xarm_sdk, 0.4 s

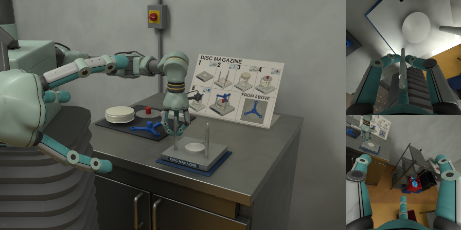R 316 -420 1331, 68 68 -25, 71 -71 1, 142, tips 0 -82 147, 71 41 147, -71 41 147. L 452 280 1003, 0 0 -100, 84 -54 0, 12, tips 0 13 146, 13 -7 147, -13 -8 146. Base. Camera 420 -897 1496, 2 94 -34, 100 -2 1
right.set_servo_cartesian([316.5, -419.7, 1330.6, 178.4, -75.4, 46.6])
right.set_gripper_position(850)
right.move_thumb(0.0, -81.8, 146.7)
right.move_index(70.7, 40.8, 146.7)
right.move_middle(-70.7, 40.8, 146.7)
left.set_servo_cartesian([452.4, 280.3, 1002.9, 179.8, -0.1, 57.5])
left.set_gripper_position(73)
left.move_thumb(0.0, 12.7, 146.3)
left.move_index(12.8, -7.0, 146.6)
left.move_middle(-13.0, -7.7, 146.2)
base.move(0.0, 0.0, 0.0)

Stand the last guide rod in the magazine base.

right.set_servo_cartesian([316.7, -419.4, 1330.7, 178.1, -75.4, 46.9])
left.set_servo_cartesian([452.8, 280.6, 1044.4, 179.0, -0.6, 57.5])
left.set_gripper_position(369)
left.move_thumb(0.0, 41.7, 146.4)
left.move_index(37.4, -21.7, 146.6)
left.move_middle(-38.1, -22.5, 146.2)
